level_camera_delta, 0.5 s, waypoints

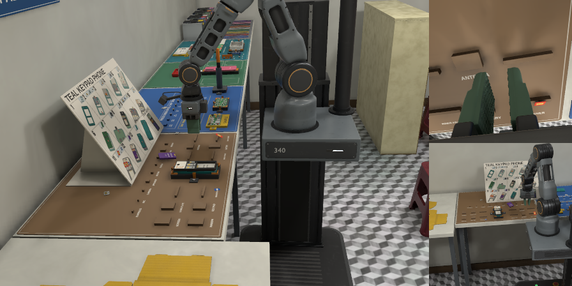R -99 527 1291, 0 100 0, 11 0 99, 18. Base. Camera 580, -3 41 91, 100 6 0

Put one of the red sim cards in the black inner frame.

R500500500 B395500500
